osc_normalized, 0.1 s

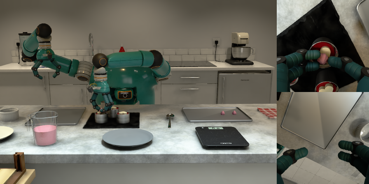R 398 -363 190, 1 1 -100, 57 -82 0, 55, tips 0 -36 135, 12 36 135, -12 36 135. L 561 -72 55, 1 -1 -100, -59 -81 0, 13, tips 0 18 130, 12 -12 131, -12 -13 130. Base. Camera 2003 127 448, -98 -2 -21, -2 100 -1

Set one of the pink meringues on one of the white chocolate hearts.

[0.000, 0.000, 0.000, 0.000, 0.000, 0.000, 0.13, 0.000, 0.000, 0.000, 0.000, 0.000, 0.000, 0.000, 0.000, 0.000, 0.002, -0.001, 0.016, 0.000, 0.000, 0.000, 0.61, 0.000, 0.013, -0.001, 0.000, -0.032, -0.001, 0.000, -0.024, -0.002, 0.000, 0.000, 0.000]
